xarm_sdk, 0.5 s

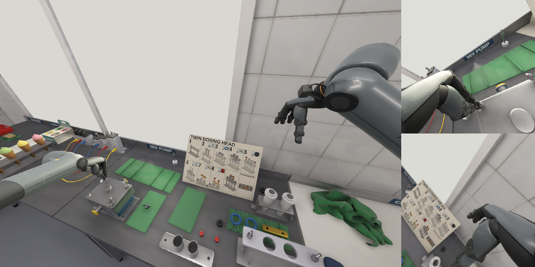R 531 -276 482, 0 0 -100, 100 0 0, 96, tips 17 -13 122, 29 106 123, 6 107 125, -18 107 121. L 593 531 149, -1 -1 -100, -100 8 1, 0, tips 16 -35 123, 24 -49 124, 6 -45 63, -13 -42 57. Base. Camera 139 3 714, 83 3 -55, 4 -100 0
right.set_servo_cartesian([530.8, -275.6, 481.9, -180.0, 0.0, 90.0])
right.set_gripper_position(850)
right.move_thumb(16.8, -12.7, 121.9)
right.move_index(29.1, 106.0, 123.5)
right.move_middle(5.6, 107.0, 124.6)
right.move_ring(-18.0, 106.8, 121.1)
left.set_servo_cartesian([592.7, 530.7, 148.8, 179.2, -0.7, -94.7])
left.set_gripper_position(0)
left.move_thumb(15.7, -35.2, 123.1)
left.move_index(23.6, -48.5, 124.2)
left.move_middle(5.6, -45.1, 63.4)
left.move_ring(-13.5, -41.9, 56.8)
base.move(0.0, 0.0, 0.0)

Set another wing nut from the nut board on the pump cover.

right.set_servo_cartesian([530.5, -275.7, 482.0, -180.0, 0.0, 90.0])
left.set_servo_cartesian([592.0, 530.7, 146.0, 179.2, -0.7, -94.7])
left.move_thumb(18.7, -43.2, 121.1)
left.move_index(23.6, -45.5, 123.2)
left.move_middle(5.6, -45.2, 63.4)
left.move_ring(-13.5, -43.0, 56.8)
base.move(0.1, 0.0, 0.0)
